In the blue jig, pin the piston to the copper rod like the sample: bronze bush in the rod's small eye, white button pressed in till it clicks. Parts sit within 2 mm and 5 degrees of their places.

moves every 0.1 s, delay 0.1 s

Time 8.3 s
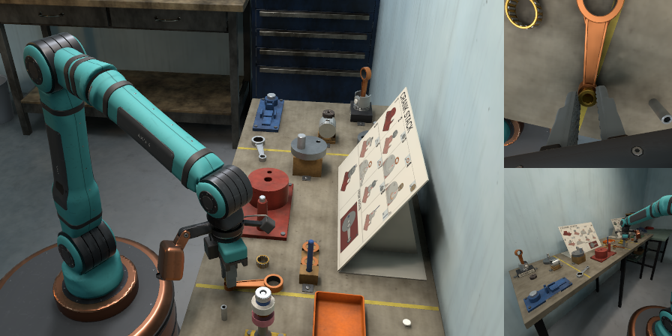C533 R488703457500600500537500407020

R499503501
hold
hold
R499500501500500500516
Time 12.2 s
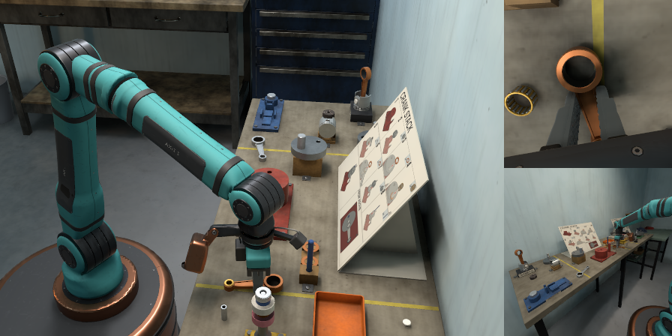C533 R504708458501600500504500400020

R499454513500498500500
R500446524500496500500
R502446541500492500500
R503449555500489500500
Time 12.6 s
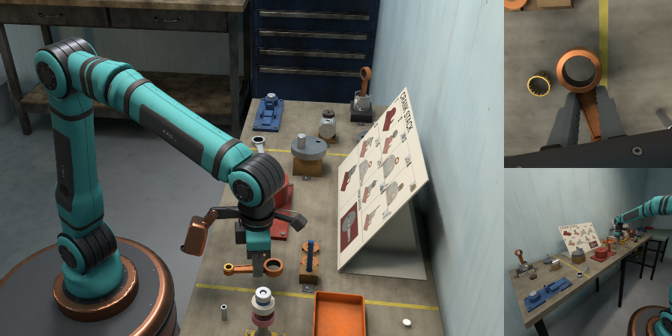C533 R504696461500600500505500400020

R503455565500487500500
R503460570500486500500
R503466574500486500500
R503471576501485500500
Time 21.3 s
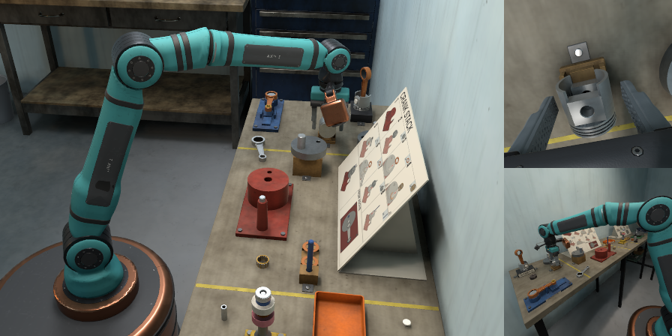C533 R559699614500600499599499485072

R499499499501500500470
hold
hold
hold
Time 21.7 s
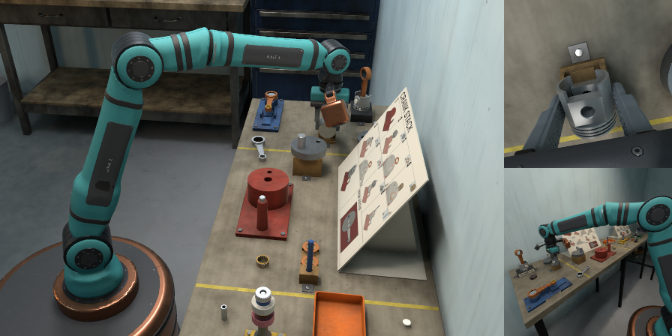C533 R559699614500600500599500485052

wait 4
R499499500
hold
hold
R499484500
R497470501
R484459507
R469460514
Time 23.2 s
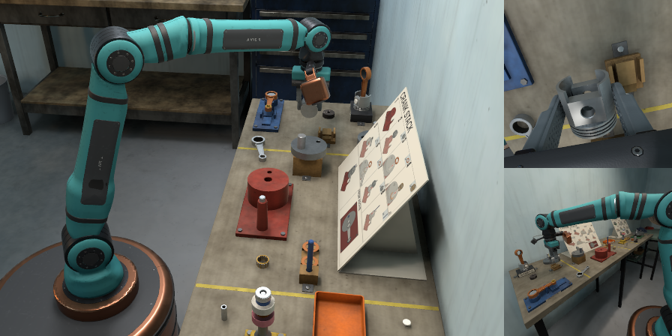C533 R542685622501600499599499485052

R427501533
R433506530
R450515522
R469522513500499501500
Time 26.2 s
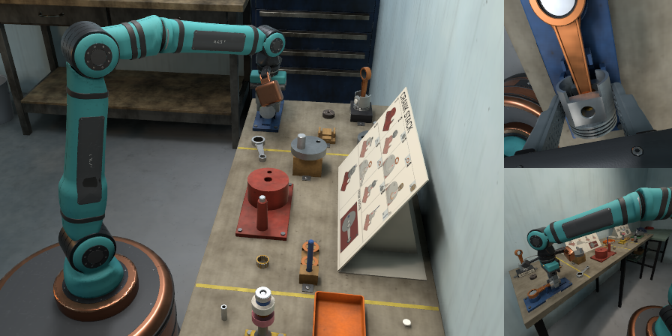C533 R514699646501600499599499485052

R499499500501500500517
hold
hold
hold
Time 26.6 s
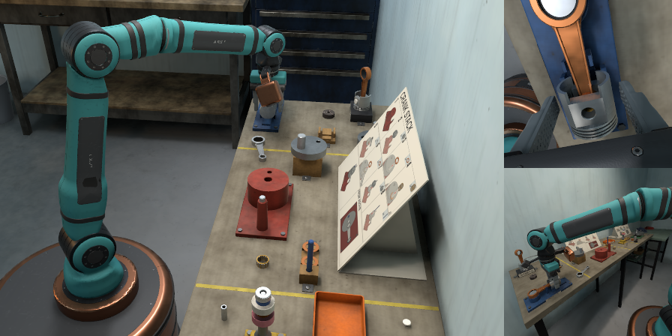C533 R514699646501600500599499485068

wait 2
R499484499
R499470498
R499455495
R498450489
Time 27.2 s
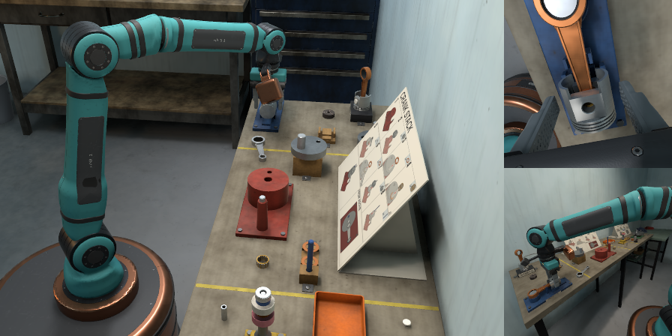C533 R514696646501600500599499485068

R496454471500501500500
R493462450
R490473432500502500500
R489482423500503500500
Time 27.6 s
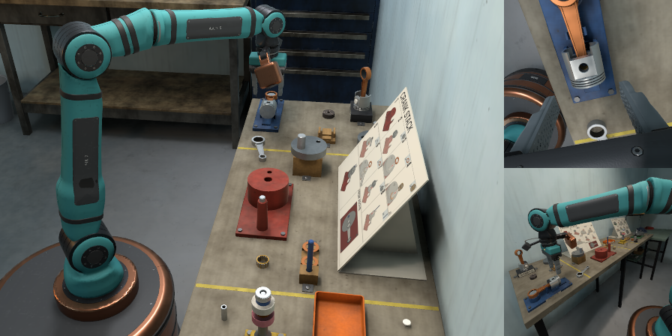C533 R513682640501600500599499485068

R488487420500503500500
R489489418500503500500
R488489417499503500500
R488490417499503500500
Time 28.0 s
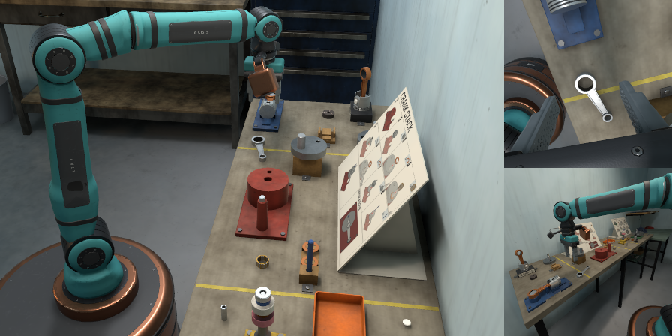C533 R509675612501600501598499482068

R488491417499503500500
R488493417499503500500
R489494417499503500500
R489495417499503500500
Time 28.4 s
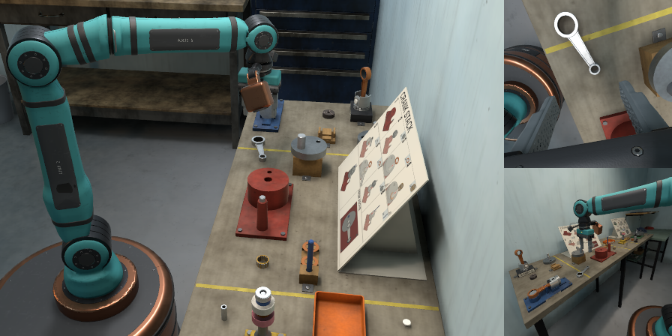C533 R506672584501600501598500479068

R488496417499503500500
R488497417499503500500
R488498417498504500500
R488499417
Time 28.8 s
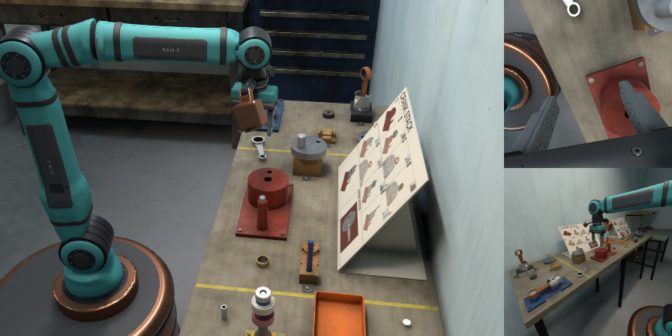C533 R502671556501600501597500475068

R488500417498503500500
R488502417499503500500
R488505417499503500500
R488508417499503500500
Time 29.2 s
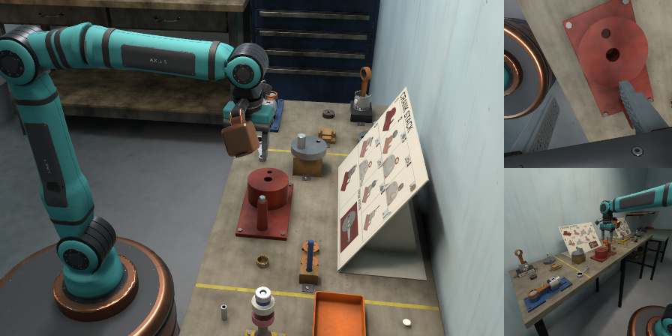C533 R499671528501600501596500472068

R488510418498503500500
R489512418498503500500
R489515418499503500500
R489517418499503500500
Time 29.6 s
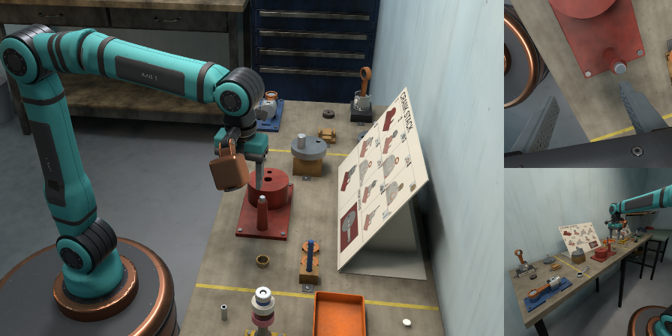C533 R495674504501600501595500469068

R489520419499503501500
R489521420498503501500
R489523421499503500500
R489523421499503500500
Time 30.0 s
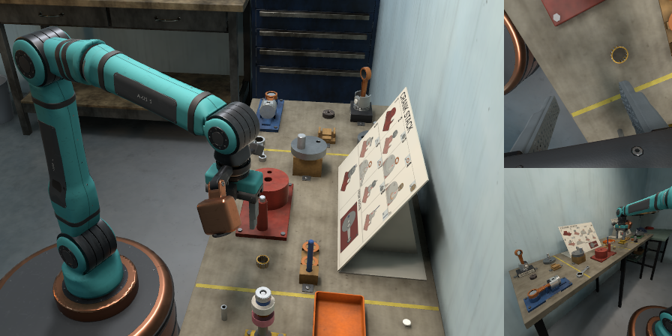C533 R492681474500600501594500465068

R489523423499503500500
R489522428499503500500
R491519440
R493514454498502500500
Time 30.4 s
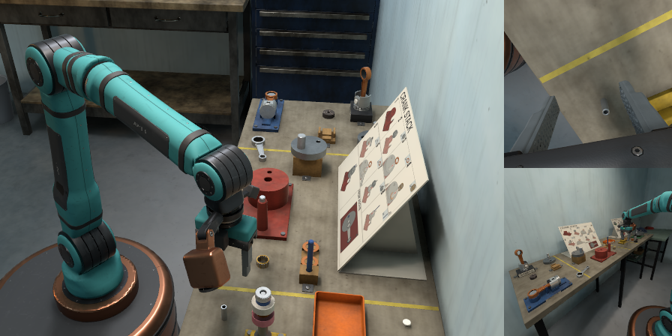C533 R488688448501600501593500462068

R496508473
R498503487
hold
hold
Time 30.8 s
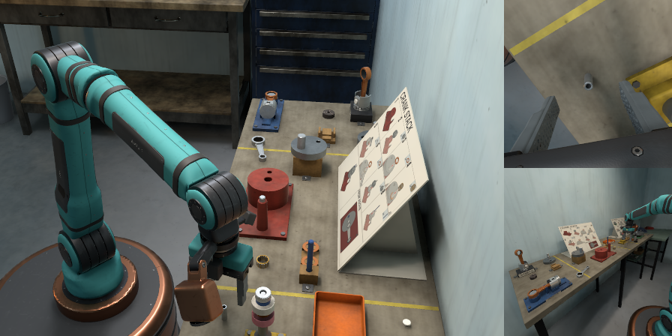C533 R487692436501600500592500461068

R499499501500500500500
R499499501
R499504501500500500465
R499513500
R499521500
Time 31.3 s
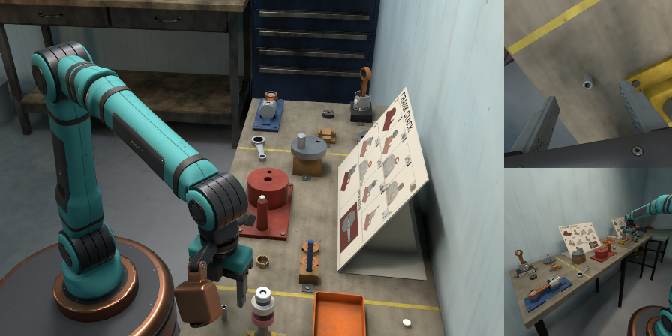C533 R487693436500600500592500461059

R499524501
R499520501
hold
hold
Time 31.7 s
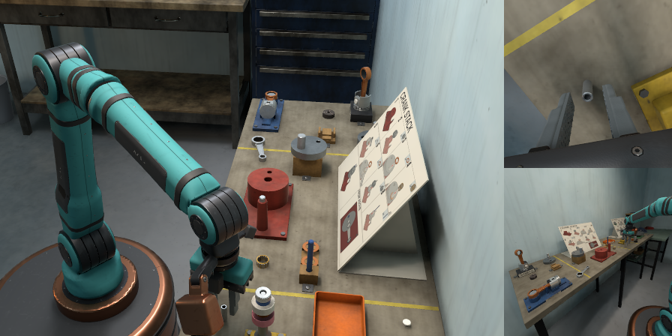C533 R487701435500600500592500461033

hold
R499499501
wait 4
R499499502
hold
hold
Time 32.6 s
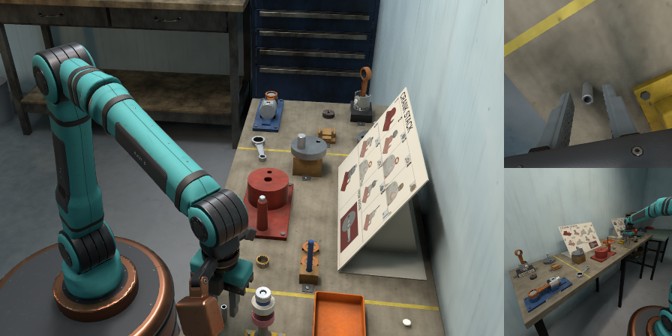C533 R487702436500600500592500461033

R499498501
hold
hold
R499499501500500500466
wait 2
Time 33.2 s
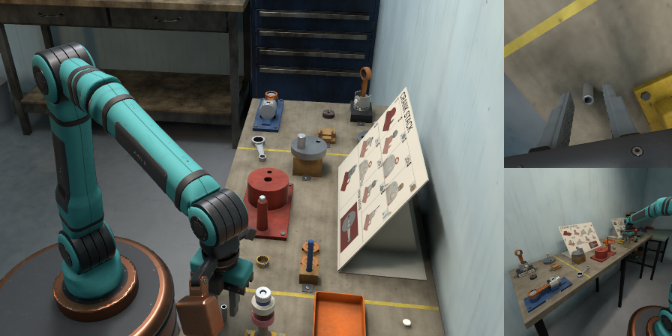C533 R487702436500600500592500461024

hold
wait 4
R499484502
R500470505
R501457517
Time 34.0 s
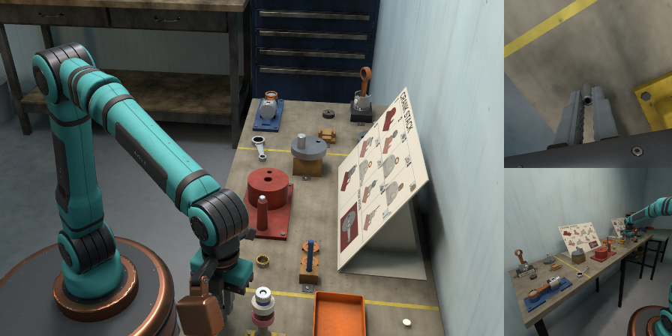C533 R487701436500600500592500461011

R503454532500499500500
R505460551500498500500
R507468565500497500500
R508475574500497499500
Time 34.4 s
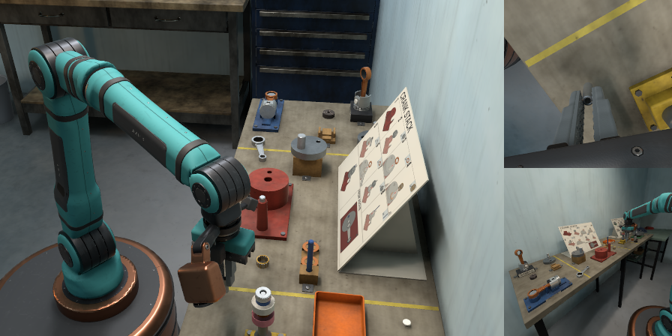C533 R488687445500600500592500462011

R509477577501497499500
R509478578501497500500
R509479578501497500500
R509481579501497500500
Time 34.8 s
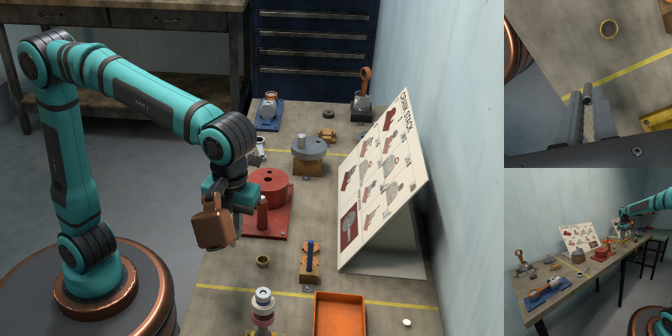C533 R491679470501600499594499465011

R509483580501497500500
R509484580501497500500
R509487580501497500500
R509489580501497499500
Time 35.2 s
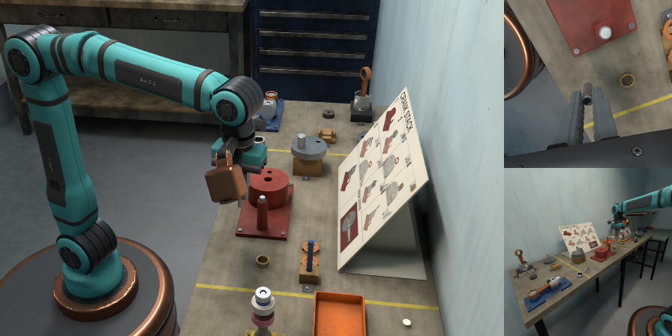C533 R495673496500600499595500468011

R509491581501497499500
R509493581501497500500
R509495581501497500500
R510497581501497500500
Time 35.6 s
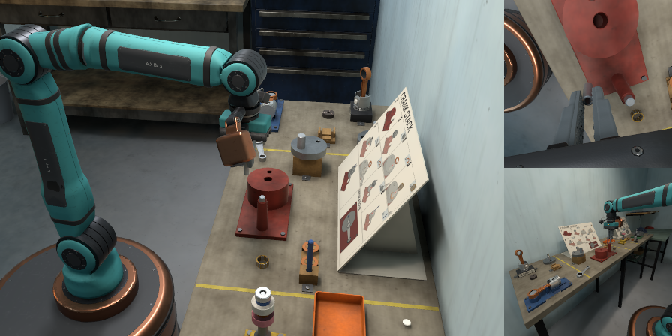C533 R498670520501600499596499471011

R510498581501497500500
R510499581501497500500
R510499581502497500500
R509500581502497500500
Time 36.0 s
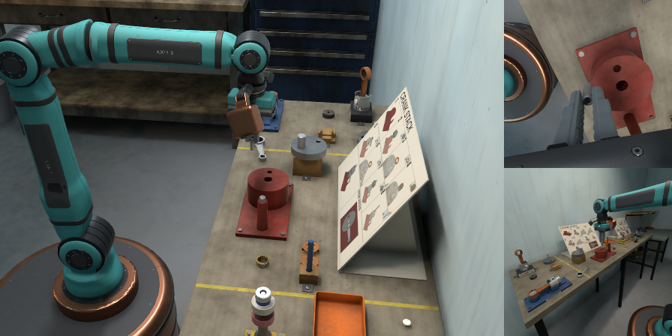C533 R502669550500600498597499474011

R509500581501497500500
R510500582501497500500
R510501582501496500500
R510501581
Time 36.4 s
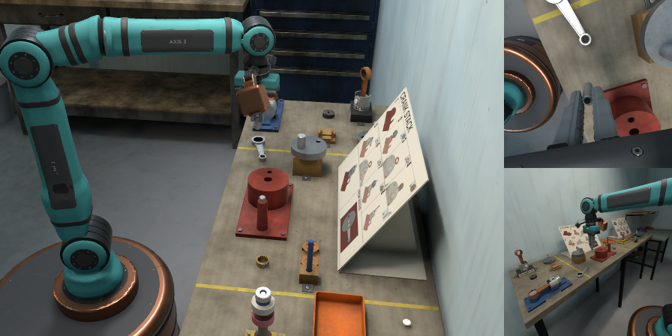C533 R505670577500600499597499478011

R510501581501497500500
R510501581501497500500
R510501581501497500500
R510501581501497500500
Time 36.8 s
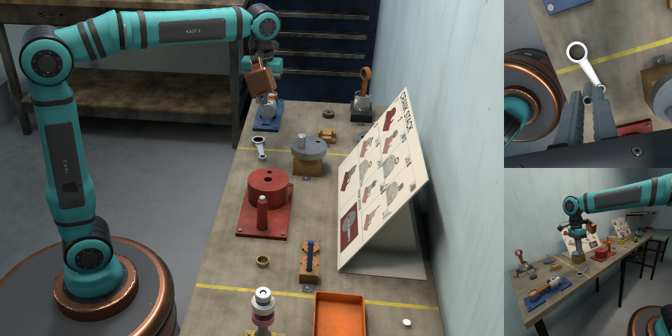C533 R508670601500600499598499481011

R510502580501497500500
R510505577501497500500
R509510570501497500500
R506518551
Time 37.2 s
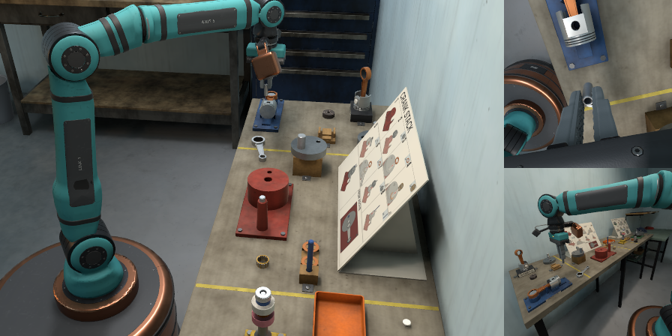C533 R512671631500600499599500484011

R504524531
R502519513
hold
hold
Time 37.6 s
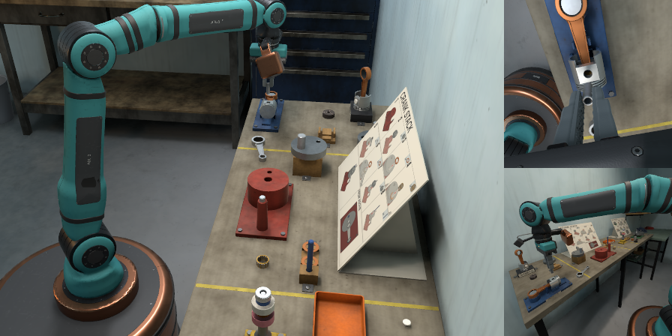C533 R514678645500600499599500486011

R499500499
hold
R499499499
hold
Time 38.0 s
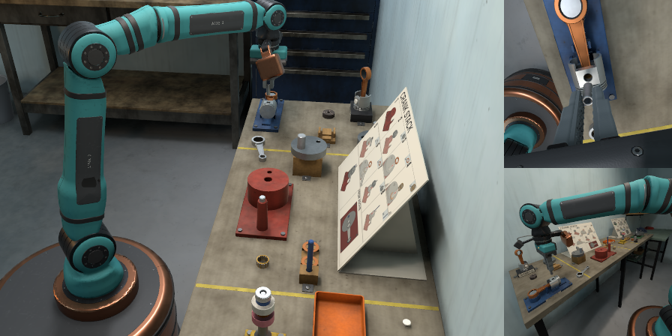C533 R514678645500600499599500486011

hold
R499498497
hold
hold
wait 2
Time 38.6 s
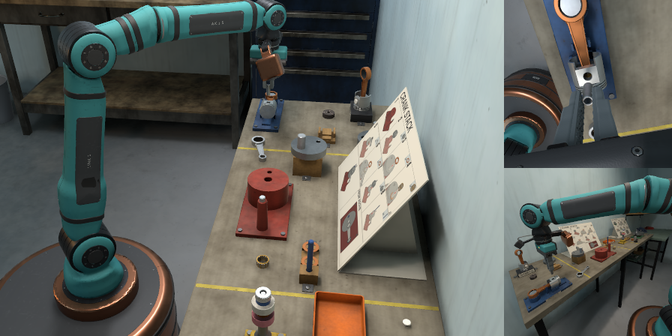C533 R514678645500600499599500486011

R500505500
R500512502
R500515502
R499513501
R499510500
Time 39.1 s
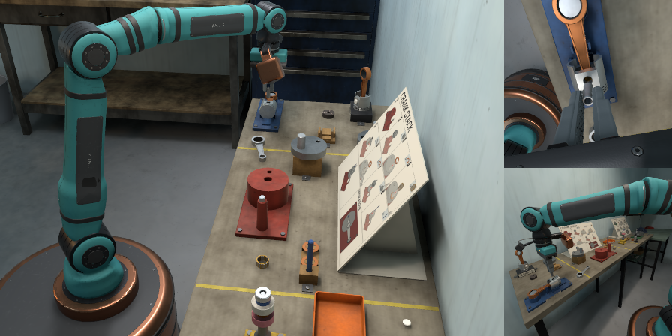C533 R514682646500600499599500486011

R499509499
R499506499
hold
hold
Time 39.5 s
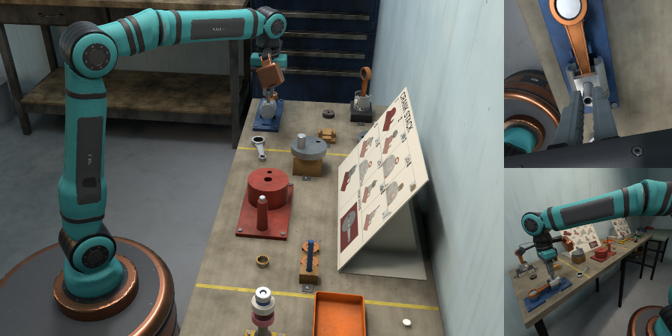C533 R514685646500600499599500486011

hold
R500503499
R500506499
R499509499
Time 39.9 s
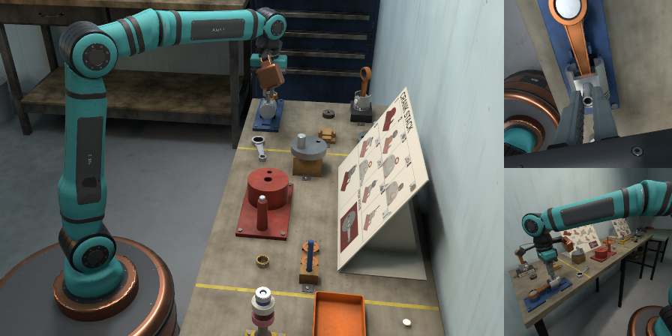C533 R514686646500600499599500486011

R499509499
R499510499
R499509499
R499506499
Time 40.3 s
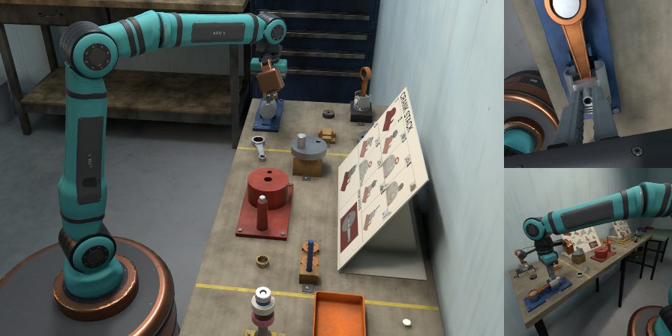C533 R514690646500600499599500486011

R499502499
hold
hold
R499499499501500500516
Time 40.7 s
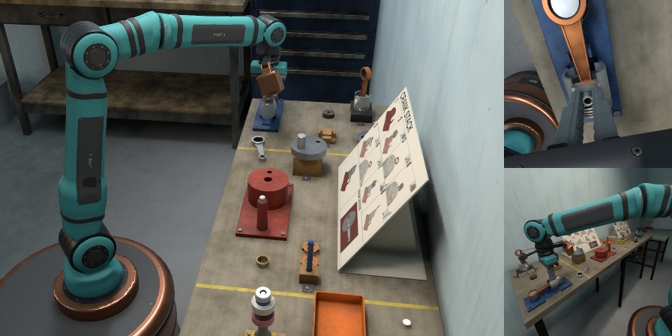C533 R514691646500600499599500486011

hold
hold
hold
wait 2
R500484498500500500511
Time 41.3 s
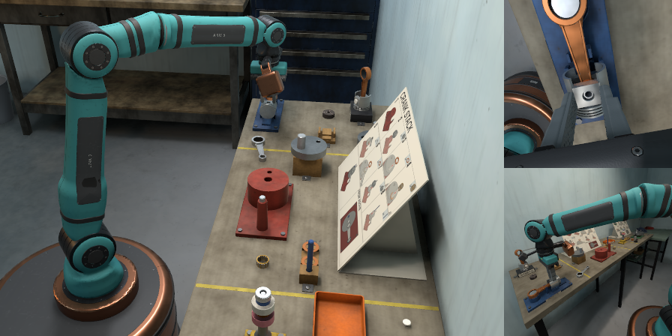C533 R514691646500600500599500486027

R501469494
R504456482499500500500
R508452467
R514454450
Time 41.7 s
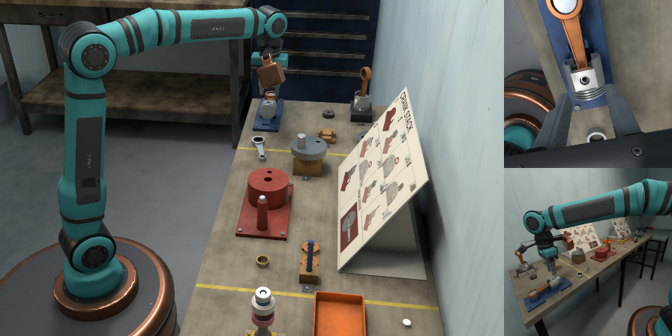C533 R515682643500600500599500486038

R518459437
R520463429
R520465427
R520466427
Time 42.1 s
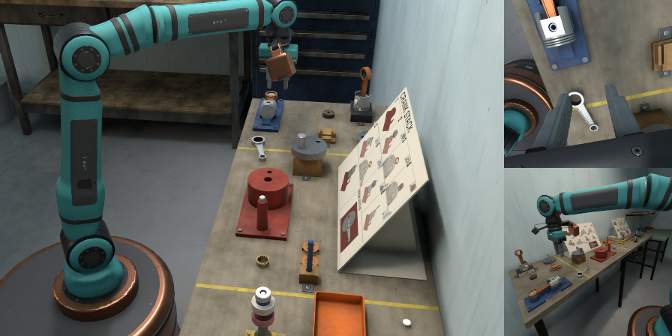C533 R521668622500600500599500486038

R520466426
R519467425
R518468424
R515471423
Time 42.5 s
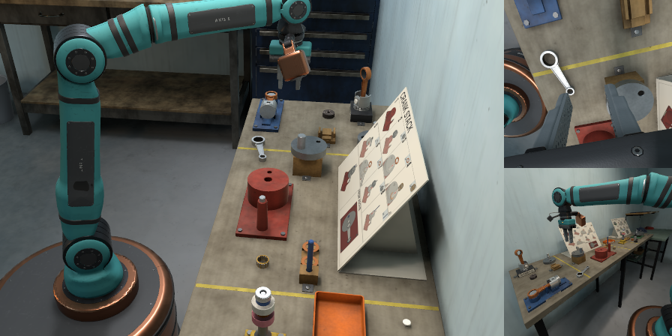C533 R528657598500600500599500486038

R513474422
R508480420
R504486419
R503492418
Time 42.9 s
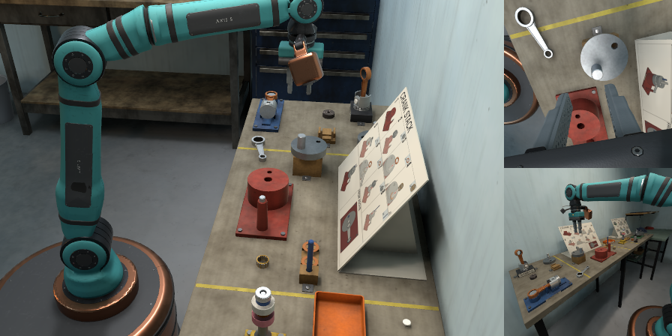C533 R532649571500600500599500486038

R505496417
R510499417
R514500418
R519500419
